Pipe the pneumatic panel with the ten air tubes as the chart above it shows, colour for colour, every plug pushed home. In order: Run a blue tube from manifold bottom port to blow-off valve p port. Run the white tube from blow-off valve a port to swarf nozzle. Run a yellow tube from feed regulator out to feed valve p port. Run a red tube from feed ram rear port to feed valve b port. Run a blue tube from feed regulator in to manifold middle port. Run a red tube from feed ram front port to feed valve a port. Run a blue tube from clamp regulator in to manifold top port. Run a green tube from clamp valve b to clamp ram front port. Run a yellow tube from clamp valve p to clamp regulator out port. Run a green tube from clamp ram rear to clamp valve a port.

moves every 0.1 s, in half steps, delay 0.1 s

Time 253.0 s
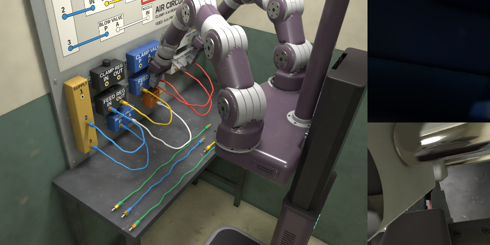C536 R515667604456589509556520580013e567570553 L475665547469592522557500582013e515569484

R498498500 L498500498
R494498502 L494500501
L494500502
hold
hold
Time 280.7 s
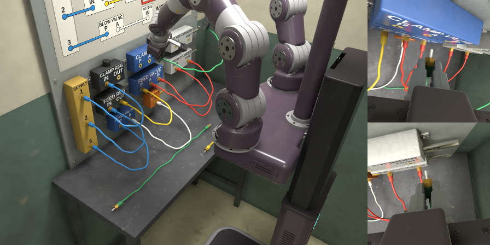C536 R528627605465590525558500582013e577541537 L482632541492579561549450571013e519549457

R482540473 L527514538
R479544470 L532516543
R480540472500500498500 L532516543
R480532478 L523514536
R481524488 L510510527
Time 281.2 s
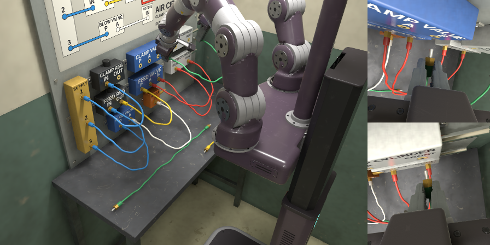C536 R522639599466591524558501582013e572544538 L489637553492579561549450571013e520553466

R484514495 L500506518
R488506501 L493502509
R494500501 L494500501
L498498498
hold
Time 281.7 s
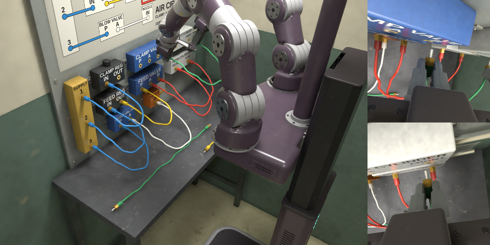C536 R519641599466591524558501582013e570545540 L488639556492579561549449571013e519555469

hold
hold
hold
R501494506 L491500493
R501490512 L485504491
R499494510 L488504495
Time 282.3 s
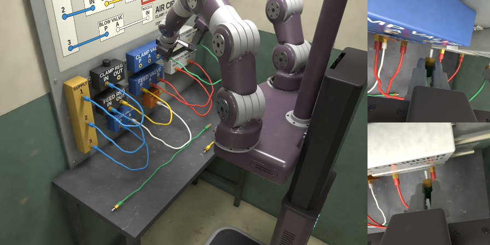C536 R519641600466591524558501582013e570546540 L487639556492579561549449571013e518555469

R497498506 L492502499
R494498504 L494500502
R494500502 L494498502
R492500503 L492498503
R490498503 L490500505
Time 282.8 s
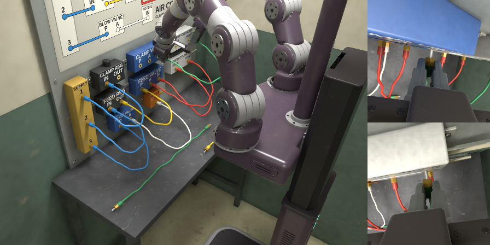C536 R518641602466591524558501582013e569547542 L485640556492579561549450571013e517556469

R489498507 L487500507
R485498509 L483500509
L483502509
L488502505
hold
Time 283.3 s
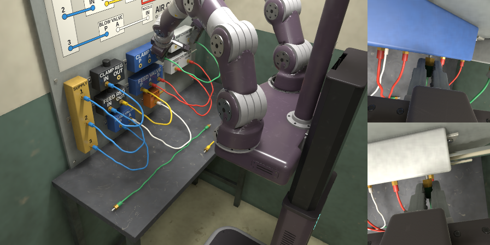C536 R517641603466591523558501582013e568548543 L483639558493579561550449571013e515558471

hold
R487498509 L487502507
R479498514 L479502512
R475498516 L475502516
R473498518 L471502518
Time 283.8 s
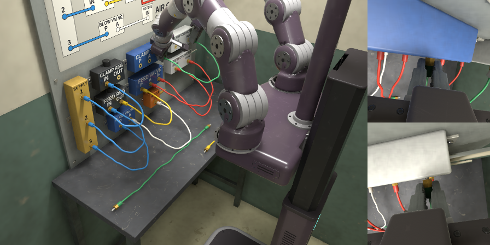C536 R516641604466591523558501582013e566550544 L482639558493579561550450571013e514559472

R477498516 L477502514
R479498516 L477502514
hold
hold
hold
R492500505 L490502505
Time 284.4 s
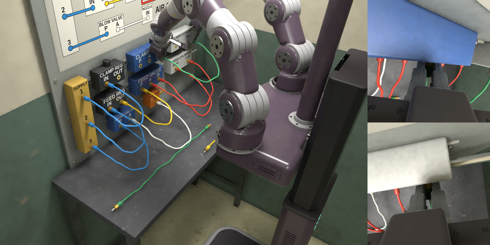C536 R515640604467592522558501582013e566550545 L482639558494579561550450571013e513559473

R502500498 L502502498
R506500496 L503502494
hold
R500500498 L500500496
R496500500 L496500498
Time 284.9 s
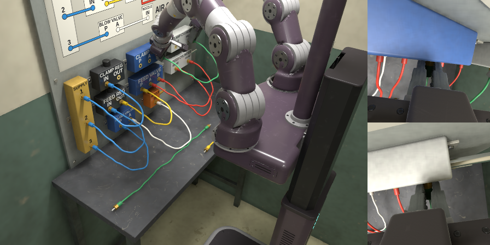C536 R515640604465591524558501582013e567548543 L482640558493578562550449570013e515558471

hold
hold
hold
R498500500500500500513 L498502498500500500513
hold
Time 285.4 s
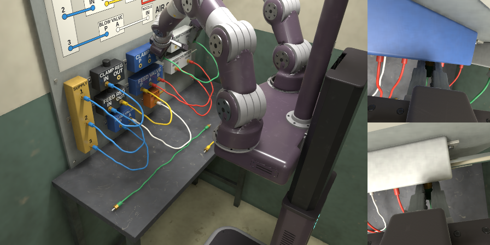C536 R515640604466591523558501582013e567549543 L482640558493578562550449571013e515558471

L498500500
R500498498
R502494498 L501492494
R506486496 L501486488
R515476491502502500500 L506480475498498500500
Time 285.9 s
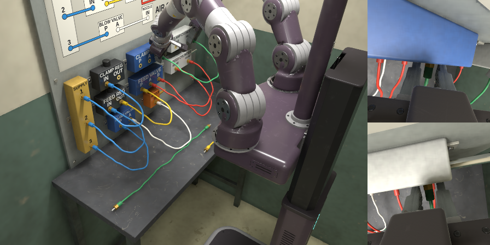C536 R515641605466591523558501582026e567549543 L482640558493579561550449571026e515558471

R531468485502504500500 L513476461498496498500
R548472478500510500500 L528478449496492496500
R568486470500516500500 L547490438489488493500
R585502465500522500497 L563504432485482489497
R595512462500528500500 L574516429483478485500
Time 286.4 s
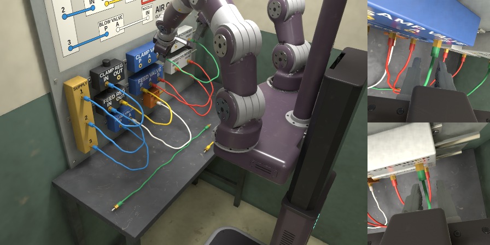C536 R525635601467591527563500577026e574542537 L488635548491581558544451575026e520550463

R601518459498532498500 L582522427481478484500
R603522459498532498500 L582524427479476484500
R605522459500530498500 L582524425479476486500
R605522459500530498500 L582522425481476486500
R605524457498532498500 L582522427481476486500
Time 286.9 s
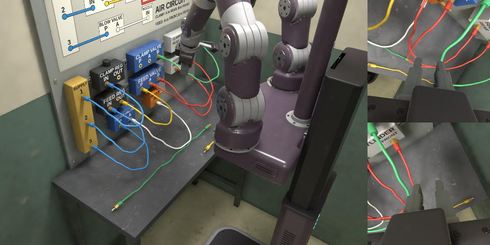C536 R554640590476590535583501555023e587536525 L511641528492591540517461591023e532541456

R603524459498532498500 L580524427481476486500
R593530466500532498500 L571528434479476488500
R576540473500532498500 L554536447479474492500
R555550485500534498500 L535546461480472496500
R536556497500534498500 L516552475478470500500
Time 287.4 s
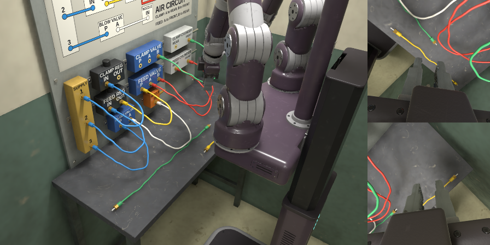C536 R576646582485590540595502532023e593538519 L528648512494597524494475597023e537540454

R524560504500534498500 L505556484478468504500
R521562506500534498500 L501558486478468506500
R519560506500534498500 L499558484480468506500
R518560504500534500500 L499556484481470508500
R516560503500534500500 L501556486481470508500
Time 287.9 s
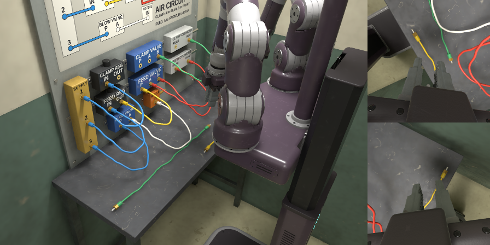C536 R584663584499591542600501500023e591549526 L531664508488599502465494594023e539549469

R516558503500534500500 L501556486480468506500
R516558505500534500500 L501556486480468506500
R516560505500534500500 L501556486481470508500
R516560505502534500500 L503556484481470508500
R516558505502534500500 L503554484480470506500
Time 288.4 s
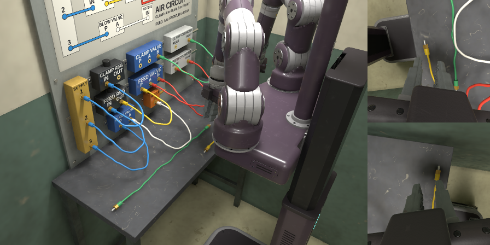C536 R588679585512591540595501469023e587562538 L531680504484596478439508579023e540564484

R514558503500532500500 L503556486482472506500
R512560503500526500500 L503558488484474505500
R510562501502520500500 L503558490488480505500
R508560499502514500500 L501558494494488502500
R504548498 L501548494498494500500
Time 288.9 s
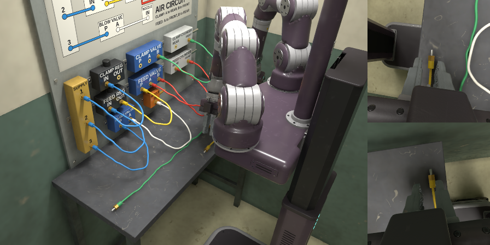C536 R592696587523591535583500445023e584577548 L532696502487590458421516559023e540582495

R500534496500502500500 L500534496500498500500
R500520496 L500520498
hold
hold
hold
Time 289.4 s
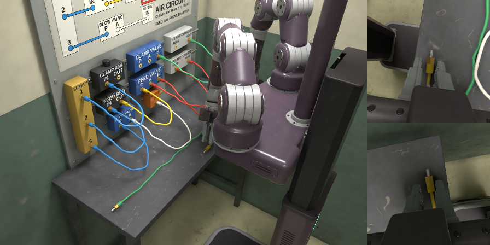C536 R593705587524591535582500442023e583585550 L532705501488589457419517557023e539590497

hold
R502510500 L500510496500494500500
R504522502 L500524496500486500500
R504526502500502500500 L500530498500488500500
R502526500 L500528500500492500500
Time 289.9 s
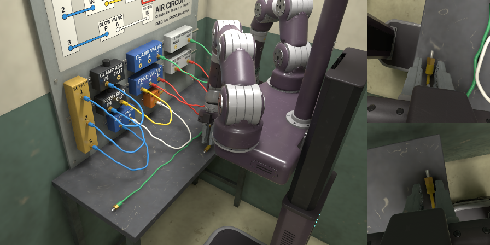C536 R593708587524591534582500442023e583587551 L532707501490589456417517552023e538593498

R502522498 L502524498
R502516498 L502518496
R500508498 L502510496
hold
hold
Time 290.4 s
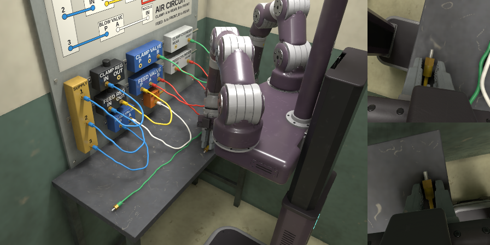C536 R594713588524591534581500441023e583593553 L532712501492589455415517549023e538598499

R500498498500500500477 L500504496500500498477
hold
hold
hold
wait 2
R500488498 L502494496
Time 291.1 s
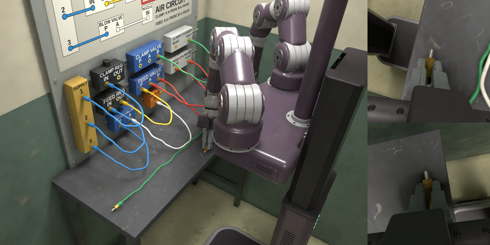C536 R594713588524591534581500441013e583593553 L531713501492589456415517549013e537598499

R500476498 L502482496
R500460496500498500500 L502462498502504500500
R498448494500494502500 L502448500502506500500
R495440492500486504500 L502440504504514502500
R491438491499480506500 L501436506506520501500
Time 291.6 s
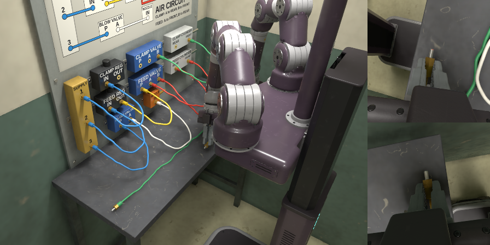C536 R593706588523591535582501443013e584585550 L532706501491590457416517552013e538591497

R481434488499474510500 L495432508510526501500
R471432484497472512500 L487432509512530501500
R454428482497470512500 L472428504514532499500
R440426481497470510500 L458422500514532495500
R432422480497470510500 L446418497514530495500
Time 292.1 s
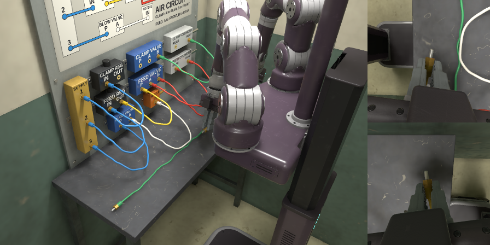C536 R585686584504593537594509467013e587566536 L528685504481594472434509575013e538567486

R426420480497472512500 L442418497514528495500
R426420480497472512500 L442416497513528493500
R426420480497470510500 L441416495513530493500
R426418480497470512500 L441416495514530495500
R424418478497472512500 L441416495514528495500
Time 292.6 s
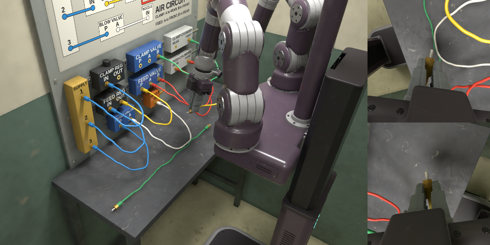C536 R567666580488593535598517490013e586552528 L514665503482598489455502589013e532551471

R424418478497472512500 L443414495513528493500
R424418478497470512500 L441414495513528493500
R426416478497470512500 L442414497513528493500
R426416476497470510500e504464472 L444416497513530493500e495486468
R424420474497472510500 L443420495514530495500
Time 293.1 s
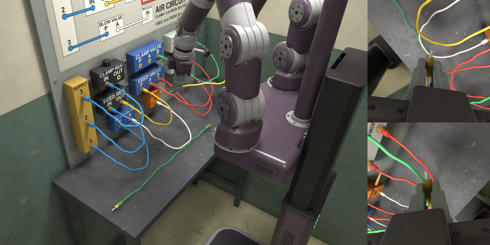C536 R545642574468591526594527518013e586537517 L496640502489599508484490598013e527538449

R422430475497472512500 L441428493516528497500
R419448469497470514500 L437448491516528501500
R414466461497470514500 L435466489515528507500
R412486455497470512500 L433488486515526513500
R410498451497468512500 L431500486515524517500
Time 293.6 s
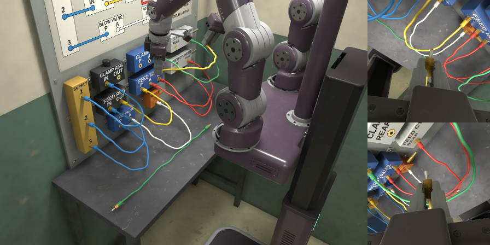C536 R523629565454588514583537541013e584535515 L479625500492597525511476597013e524536441

R409502449497470512500 L430506484516524519500
R411504447497470514500 L430506484516526519500
R411504447497470514500 L432506482515526517500
R411504447497470512500 L432506484515524517500
R420504451497472512500 L439506485515522517500
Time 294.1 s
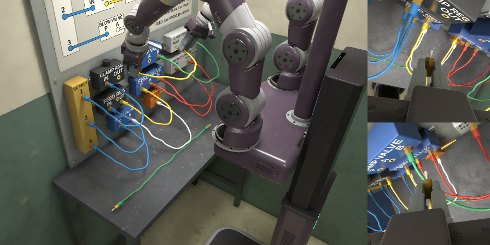C536 R499631552444583498565545561013e573540519 L460627495486590541537466586013e516539440

R428504458497476512500 L445506487513520515500
R449502468499482510500 L461504489509516511500
R468500479499488506500 L477502492507510507500
R485498489 L492498497
L500496498500502502500
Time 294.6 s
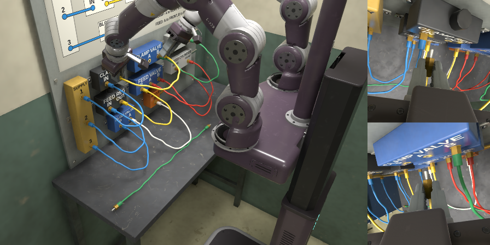C536 R484632543440579487551550570013e566544521 L448628493484584552553463577013e510542438

hold
hold
hold
L502500500
hold
R504498500
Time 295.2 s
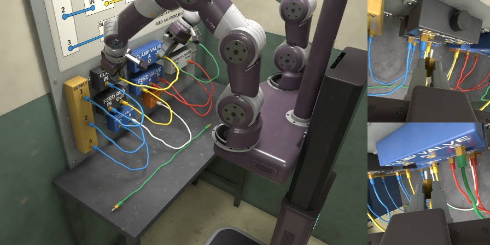C536 R484632543440579486550550570013e566544521 L448628493484584551554464576013e510542439

hold
hold
hold
R495504490 L509504509
R488510481 L516510519
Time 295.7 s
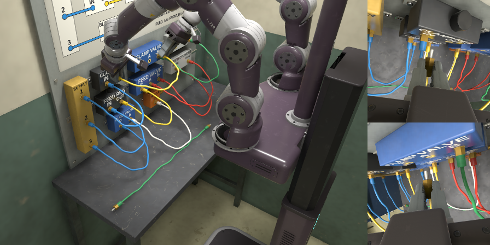C536 R484632542440579486550550570013e565545521 L449629494484584551554464576013e510542439

R479514470500498500500 L525518530
R473516460 L531524537
R470518456 L532526541
R470520458 L529524540500500498500
R473516468 L521522534
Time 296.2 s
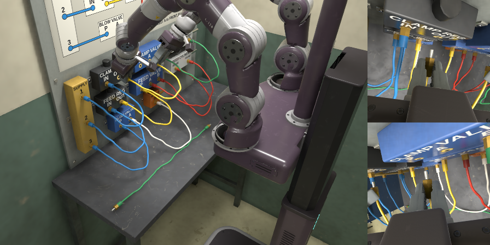C536 R477637533440579486550550571013e561547519 L455635503484585551553464577013e511544443

R476512482 L511516529
R484508495 L502508520
R488502503 L495504510
L496500504
L500498500
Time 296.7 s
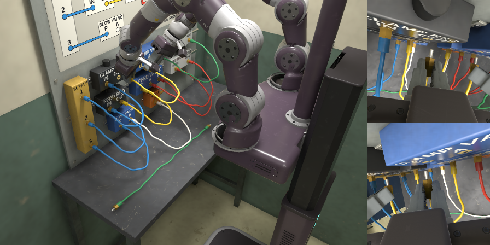C536 R471640531440579486550550571013e556550518 L456639509485585551553464576013e509546447

hold
R502498500
hold
hold
L502498500
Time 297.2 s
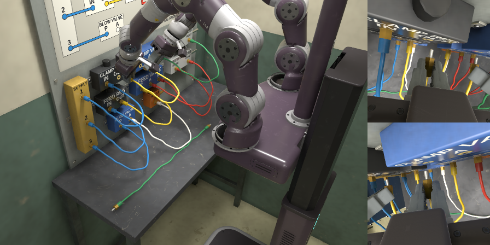C536 R471640531440579486550550571013e556550518 L456639509485585551553464576013e509546448

L504496502
hold
L502498500
hold
hold
R502498506 L493500493
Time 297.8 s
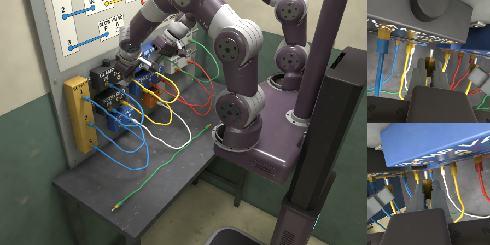C536 R471640531440579486550550571013e556550518 L456638509485585551553464576013e509546448

R501500514 L487500489
R499500512 L487500493
R497500506 L492500501
R494500502 L494500504
R494500502 L496502504
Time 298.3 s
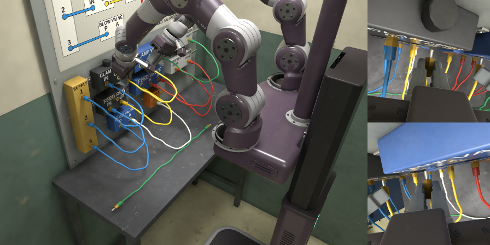C536 R470641533440579486550550571013e555551519 L453639508485585551553464576013e507547448

R494500504 L494502504
R493500507 L493500507
R491498509 L491498507
R487498509 L489498509
hold
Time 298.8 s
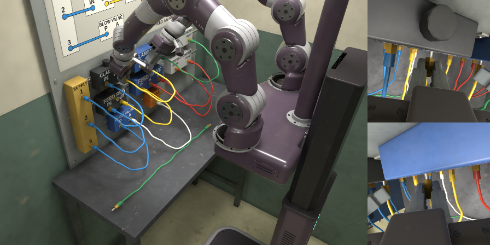C536 R468641534441579485550550571013e553552521 L451639509485585551553464576013e505549449

R494498504
hold
hold
R489498509 L489498509
R481498514 L481498514
R477498518 L477500518
